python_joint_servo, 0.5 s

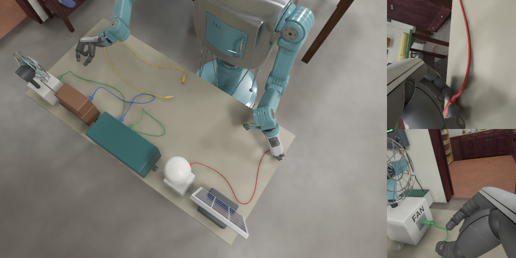R joints 32 59 -27 115 2 -85 143, 582 -455 867, 79 0 -62, 0 -100 0, 12, tips 15 28 124, 15 67 126, 7 44 74. L joints 16 8 11 120 -35 -104 15, 397 450 759, -35 30 -89, -64 -77 0, 2, tips 17 -34 106, 18 -58 107, 6 -44 73. Torso joints 203. Base. Camera 859 312 1841, -29 -18 -94, -57 82 1
right.servo_j([0.560, 1.026, -0.477, 2.008, 0.031, -1.477, 2.488])
right.gripper.move(0.012)
right.move_thumb(0.015, 0.028, 0.124)
right.move_index(0.015, 0.067, 0.126)
right.move_middle(0.007, 0.044, 0.074)
left.servo_j([0.276, 0.147, 0.190, 2.100, -0.618, -1.822, 0.264])
left.gripper.move(0.002)
left.move_thumb(0.017, -0.034, 0.106)
left.move_index(0.018, -0.058, 0.107)
left.move_middle(0.006, -0.044, 0.073)
torso.move(0.203)
base.move(0.000, 0.000, 0.000)

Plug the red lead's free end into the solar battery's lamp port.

right.move_thumb(0.014, 0.028, 0.125)
left.servo_j([0.297, 0.154, 0.190, 2.123, -0.621, -1.860, 0.233])
left.gripper.move(0.000)
left.move_thumb(0.019, -0.046, 0.100)
left.move_index(0.020, -0.047, 0.101)
left.move_middle(0.006, -0.044, 0.067)
